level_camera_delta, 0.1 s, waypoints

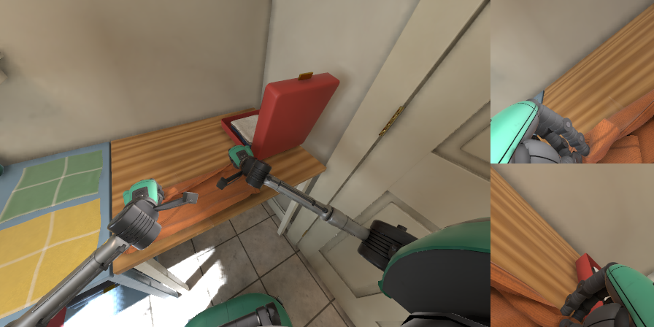R -19 467 457, -6 89 46, -43 -44 79, 0, tips 16 42 123, 22 58 126, 4 57 126, -12 50 122, -27 52 110. L -246 444 268, -15 95 27, 48 31 -82, 0, tips 15 -47 121, 27 -52 125, 4 -54 125, -13 -49 122, -28 -50 110. Base. Head -17 38. Camera 1280, 3 71 70, 100 -4 0

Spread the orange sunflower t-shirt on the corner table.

R500501499501499501500t500511495i498489496m500494497r500500500l500501500 L502505497501499501500t504475486i493515493m501509496r500500500l500499500 B500501500 E501500
